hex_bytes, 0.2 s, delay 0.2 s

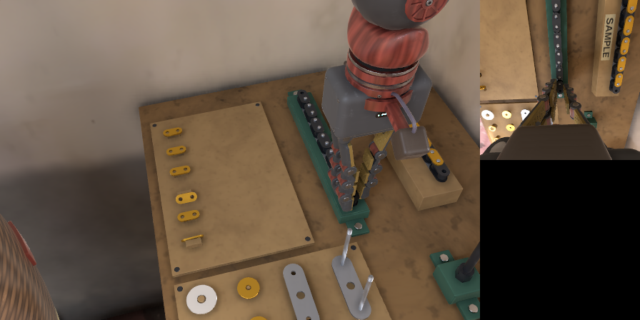R 114 472 350, -1 100 0, 97 1 22, 14. Base. Camera 1281, -4 76 65, 100 6 0

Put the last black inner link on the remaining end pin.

8008008007EC800800C7F800800800
